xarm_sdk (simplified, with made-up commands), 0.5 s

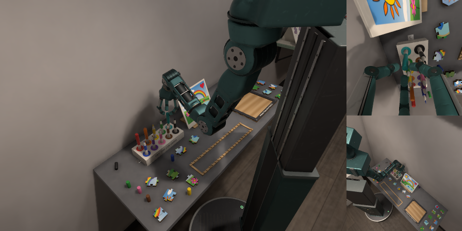R 380 -318 158, 13 6 -99, -21 98 3, 26, tips 0 -21 152, 19 11 153, -18 11 152. Base. Camera 204 564 873, 12 -76 -64, -99 -11 -7
arm.set_servo_cartesian([380.4, -318.1, 158.5, 178.2, 8.2, -168.4])
arm.set_gripper_position(149)
arm.move_thumb(0.0, -21.4, 152.0)
arm.move_index(18.5, 10.7, 152.8)
arm.move_middle(-18.2, 10.5, 152.3)
base.move(0.0, 0.0, 0.0)

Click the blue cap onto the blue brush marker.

arm.set_servo_cartesian([365.0, -289.2, 172.2, 178.5, 6.8, -166.6])
arm.set_gripper_position(151)
arm.move_thumb(0.0, -21.5, 152.0)
arm.move_index(18.7, 11.1, 152.7)
arm.move_middle(-18.6, 10.3, 151.8)
base.move(0.3, 0.0, 0.0)
